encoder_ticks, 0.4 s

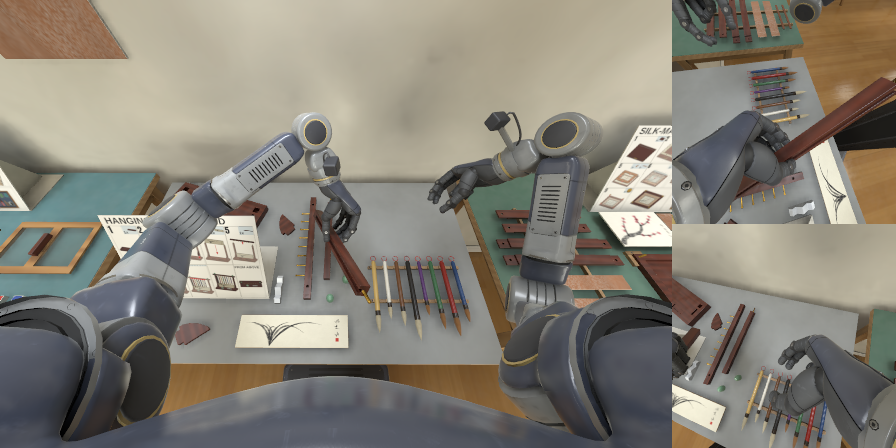R joints 52 48 -35 95 64 -115 32, 440 -253 326, -40 54 -74, 88 1 -47, 43, tips 15 18 124, 24 76 125, 6 76 125, -10 40 66, -22 39 60. L joints 14 65 -67 81 92 -103 -4, 361 3 294, -56 31 -77, -6 91 41, 17, tips 16 -31 124, 21 -62 126, 4 -62 125, -12 -62 122, -28 -60 109. Torso joints 651. Base. Head 0 57. Camera 104 -1 758, 54 0 -84, 0 -100 0
2636,2589,1648,3133,2773,735,2414,43,15,18,124,24,76,125,6,76,125,-10,40,66,-22,39,60,2211,2790,1291,2964,3092,876,1997,17,16,-31,124,21,-62,126,4,-62,125,-12,-62,122,-28,-60,109,651,0,0,2048,2048,2701

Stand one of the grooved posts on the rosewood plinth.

2656,2681,1544,3008,2913,737,2569,44,15,18,124,24,76,125,6,76,125,-10,40,66,-21,39,59,2212,2795,1286,2961,3104,877,2000,2,15,-44,119,21,-54,124,4,-59,123,-12,-59,121,-27,-59,109,651,0,0,2048,2048,2699
